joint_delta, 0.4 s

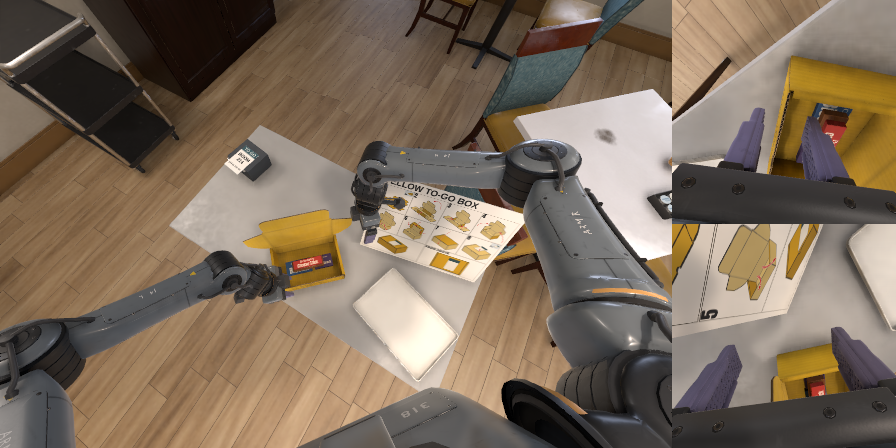R joints 70 36 -97 87 -73 -11 58, 451 -204 950, -9 2 -100, -99 13 9, 94. L joints 66 32 -111 98 -46 -16 51, 365 89 887, -3 -26 -97, 99 -13 0, 40. Torso joints 677. Base. Head -20 69. Camera 213 -20 1705, 34 -13 -93, -35 -94 0

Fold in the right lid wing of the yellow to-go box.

R501499500498498501499500 L491479481470525505493460 B500500500
